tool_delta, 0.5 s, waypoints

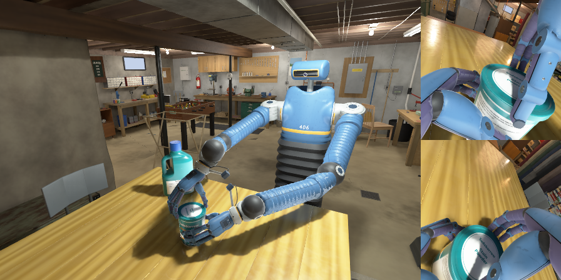R -83 486 685, -2 100 0, -89 -2 -46, 105, tips 15 -18 141, 23 101 143, 6 102 142, -11 97 137. L -75 556 685, -79 44 43, 48 0 88, 94, tips 15 10 144, 23 -99 143, 6 -98 142, -10 -96 138. Camera 1589, -1 30 95, 100 3 0

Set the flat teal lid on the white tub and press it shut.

R500500495500500500485t501526504i499483501m501490500r500501500 L498500501500500500485t500488503i499508500m500503500r500503500
